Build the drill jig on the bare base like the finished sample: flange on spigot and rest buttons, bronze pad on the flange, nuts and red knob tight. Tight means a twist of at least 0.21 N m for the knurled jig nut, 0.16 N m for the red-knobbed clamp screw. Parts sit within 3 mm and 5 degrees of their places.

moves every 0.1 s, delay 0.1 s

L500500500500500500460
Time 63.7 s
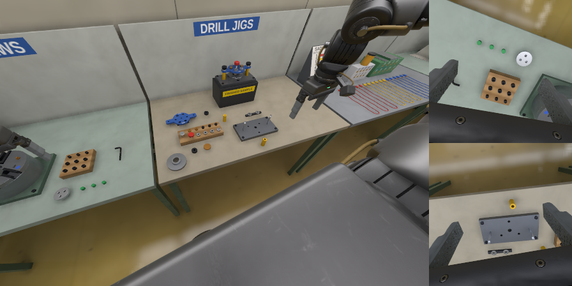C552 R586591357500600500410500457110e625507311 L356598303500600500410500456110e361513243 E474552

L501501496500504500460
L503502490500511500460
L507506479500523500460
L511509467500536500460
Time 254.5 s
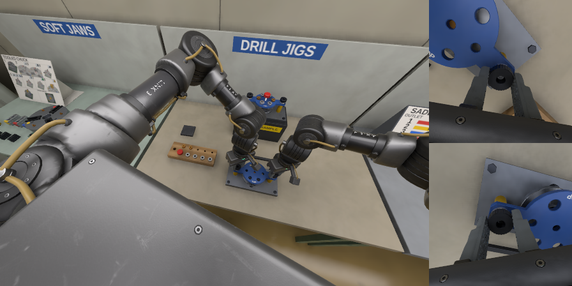C554 R569656316499600500402499478031e614563282 L527656326500600500406500465031e487546351 E528554

hold
R500500500500500500500
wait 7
R500500500500500500510 L500500499500500500510
R500500500500500500509
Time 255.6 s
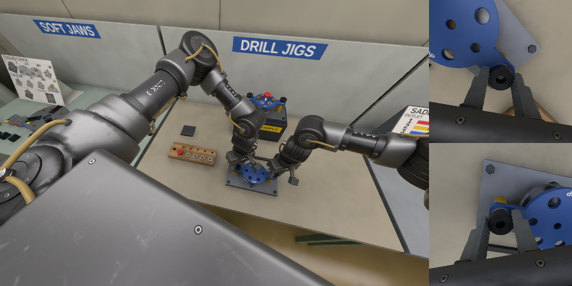C554 R569656316499600500402499480031e614563282 L527656326500600500406500465031e487546351 E528554

hold
hold
hold
R500496500 L500496500
R501490500499501499500e497483504 L500491500
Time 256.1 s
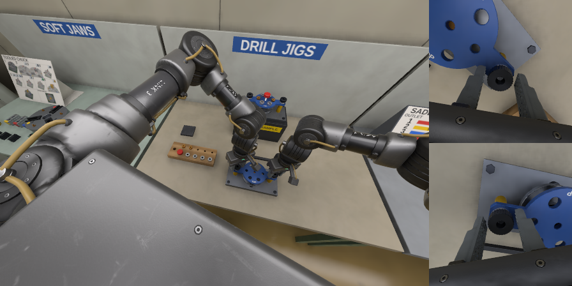C554 R569656316499600500402499481040e614563282 L527656326500600500406500465041e487546351 E528554

R505478497e501472503 L496482502500499500500
R510467493500499499500e509465497 L491473505500498500493
R521466484500498499500 L479477512500494500500
R534472474500497500500e533471474 L467489520500490500500
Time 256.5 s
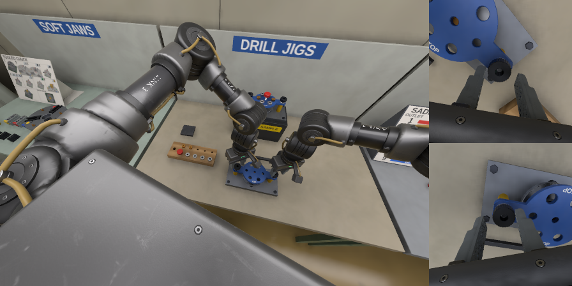C554 R571648315500600500402500481040e615554282 L526649326500600500407500464041e485541351 E528554

R543483466500496500500 L457506525500486500500e449511519
R547486464500496500500 L454512528500485500500e444520518
R547488464499496500500 L453515528500485500500e442521515
R548487464499496500500 L454515528500486500500e443518511
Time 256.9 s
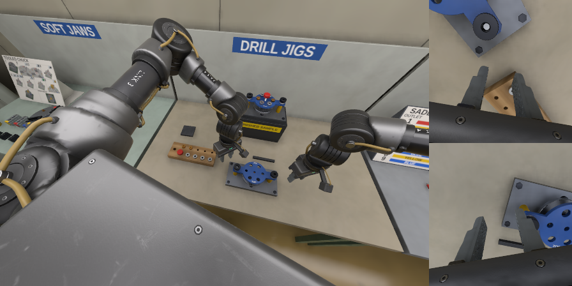C554 R585640304501600500403501476040e628546271 L511649335500600500413500450034e468543358 E528554

R548487463499496500500 L461519523500488500500e451523507
R547487463500496500500 L473525515500491500500
R544493465500496500500 L485526508500495501500
R541500469500496500500 L494521504
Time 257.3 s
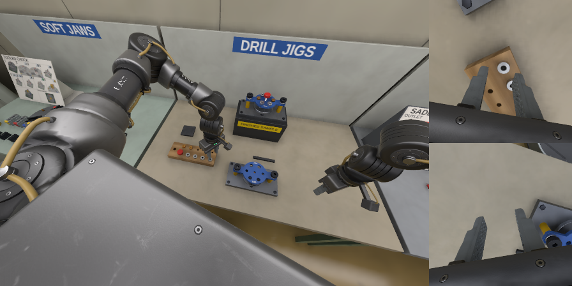C554 R603635290500600500404500471040e643542251 L497656344501600500423500437034e450551361 E528554

R530508477 L499513501
R517513487
R505512496
hold
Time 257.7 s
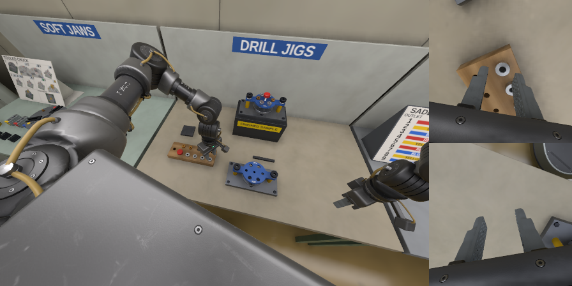C554 R615637281500600500405500468040e649544238 L495662345500600500424500435034e449556361 E528554

hold
hold
hold
hold
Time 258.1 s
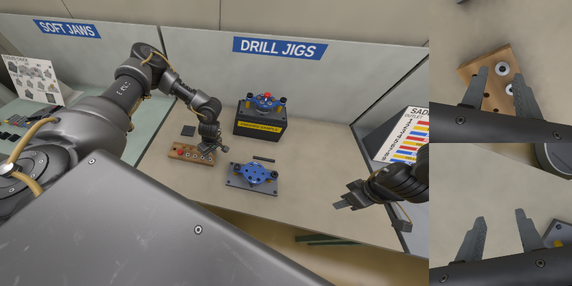C554 R615639281500600500405500468040e649545237 L495662345500600500424500435034e449556360 E528554

hold
R499500500
R498500500
hold
